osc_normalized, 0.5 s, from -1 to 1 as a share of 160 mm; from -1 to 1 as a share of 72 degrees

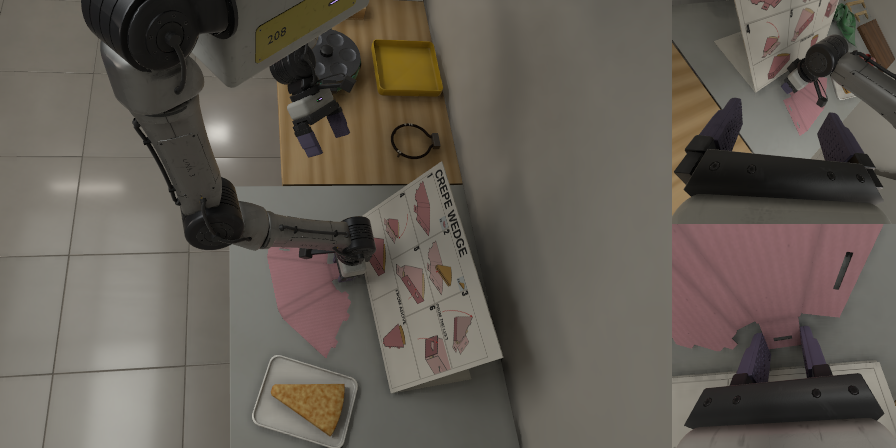R 300 -6 14, 0 0 -100, -86 51 0, 39. L 108 84 244, 80 -9 -59, 11 -95 29, 94. Base. Camera 502 -463 1190, -23 40 -89, 69 71 14

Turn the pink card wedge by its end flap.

[-0.302, 0.018, 0.002, 0.001, 0.000, -0.327, 1.00, 0.000, 0.000, 0.000, 0.000, 0.000, 0.000, -1.00, 0.000, 0.000, 0.000]
